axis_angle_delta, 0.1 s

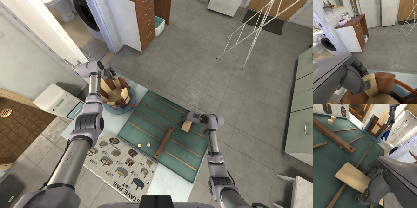R 397 -242 25, 0 0 -100, 48 88 0, 57, tips 15 11 125, 24 83 126, 5 83 125, -11 40 66, -27 38 60. L 694 308 163, -10 -32 -94, -99 -4 12, 10, tips 15 -33 124, 21 -59 125, 5 -59 125, -12 -43 56, -28 -40 50. Base. Head 0 69. Camera 216 0 856, 36 0 -93, 0 -100 0

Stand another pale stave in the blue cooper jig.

right position: 0.0 0.0 0.0; gripper: 4.7; thumb: 0.0 0.4 0.0; index: 0.0 -0.5 0.0; middle: 0.0 -0.5 0.0; ring: 0.0 0.0 0.1; little: 0.0 0.0 0.0
left position: 0.0 0.0 0.0; rotation: 0.08 1.00 0.05 0.1; gripper: 1.2; thumb: 0.0 0.1 0.0; index: 0.0 -0.1 0.0; middle: 0.0 -0.1 0.0; ring: 0.0 0.1 0.1; little: 0.0 0.1 0.1
base: 0.0 0.0 0.0
